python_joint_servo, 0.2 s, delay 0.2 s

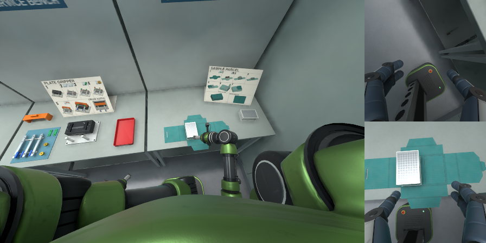R joints 10 -24 128 44 -86 71, 404 -190 134, 48 0 -88, 3 -100 2, 103, tips 0 -60 147, 12 60 148, -12 60 148. L joints 93 -45 133 40 -102 50, 166 331 88, 15 22 -97, 82 -57 0, 88, tips 0 53 145, 12 -52 147, -12 -52 146. Torso joints 753. Base. Camera 97 -9 892, 49 -6 -87, -12 -99 0
right.servo_j([0.175, -0.426, 2.233, 0.767, -1.502, 1.245])
right.gripper.move(0.103)
right.move_thumb(0.000, -0.060, 0.147)
right.move_index(0.012, 0.060, 0.148)
right.move_middle(-0.012, 0.060, 0.148)
left.servo_j([1.629, -0.782, 2.321, 0.700, -1.788, 0.877])
left.gripper.move(0.088)
left.move_thumb(0.000, 0.053, 0.145)
left.move_index(0.012, -0.052, 0.147)
left.move_middle(-0.012, -0.052, 0.146)
torso.move(0.753)
base.move(0.000, 0.000, 0.000)

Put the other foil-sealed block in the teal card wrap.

right.servo_j([0.308, -0.321, 2.172, 0.647, -1.445, 1.464])
right.gripper.move(0.109)
right.move_thumb(0.000, -0.064, 0.145)
right.move_index(0.012, 0.063, 0.147)
right.move_middle(-0.012, 0.063, 0.147)
left.move_index(0.012, -0.051, 0.147)
left.move_middle(-0.012, -0.051, 0.146)
